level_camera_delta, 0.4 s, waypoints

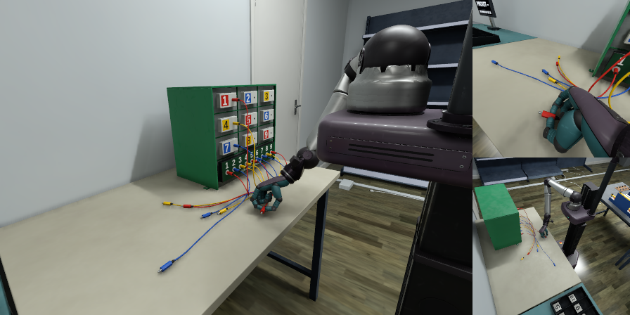R 76 405 659, -23 86 -46, -92 -4 39, 1, tips 18 35 106, 18 57 108, 6 44 63, -10 41 57, -22 41 52. Base. Camera 418, -1 31 95, 100 3 0

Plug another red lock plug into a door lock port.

R499424515500525500499t500503499i501495498m500500500r499501499l500500500 B500500500
